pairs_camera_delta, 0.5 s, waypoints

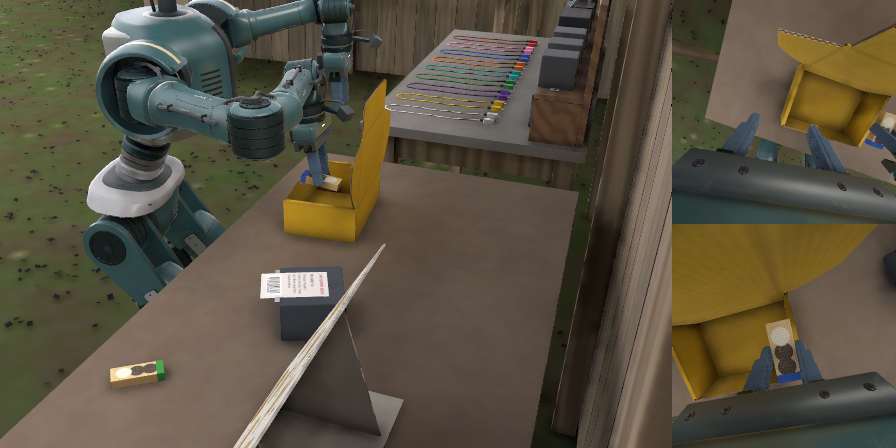R -30 -100 1486, 17 90 40, -29 44 -85, 32. L 12 -276 1643, 7 89 45, -19 45 -87, 66. Base. Camera 747, 1 -88 -47

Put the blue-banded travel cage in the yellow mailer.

R: position x=+14 y=+11 z=+42 rotation rx=+0.3 ry=+0.1 rz=-0.8 grip=-2 | L: position x=+0 y=+1 z=+0 rotation rx=-0.2 ry=+0.4 rz=-0.6 | base forward=+0 left=+0 turn_left=+0.0
